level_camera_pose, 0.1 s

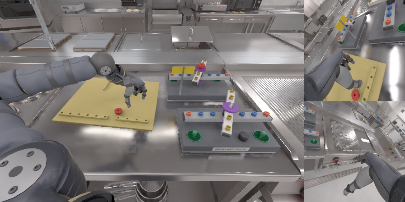R 516 149 3, 0 100 0, 66 0 75, 96, tips 15 -12 123, 21 106 124, 4 106 125, -13 107 122, -28 104 102. L -65 396 484, 0 100 0, -73 0 -68, 41, tips 15 -9 124, 14 -85 126, 6 -43 74, -9 -40 65, -21 -39 60. Base. Head 41 39. Camera 499, 0 64 77, 100 0 0
R629537251500600500566500575096t500500500i500500500m500500500r500500500l500500500 L484599371500600500427500432041t500500500i500500500m500500500r500500500l500500500 B500500500 E500500

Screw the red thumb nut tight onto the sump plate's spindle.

L472604374500600500433500426041r500500499l501500500
